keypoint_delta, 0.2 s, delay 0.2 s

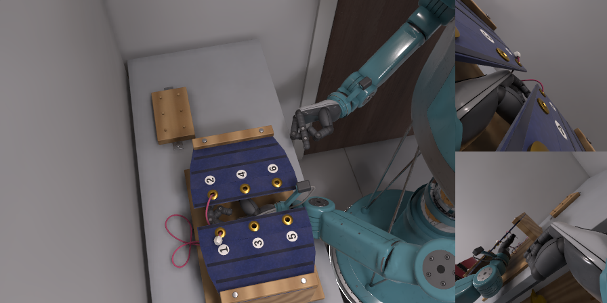R 153 862 539, -21 0 -98, -98 -1 21, 0, tips 21 44 80, 18 47 124, 6 44 74. L -60 824 392, -80 -8 59, 59 0 81, 0, tips 18 -38 106, 20 -50 107, 7 -44 72. Base. Camera 1674, -2 85 52, 100 3 0

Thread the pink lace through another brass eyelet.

R500500500t500500500i500501500m500500500 L518502503500504499500504499t502484490i504515490m500500496
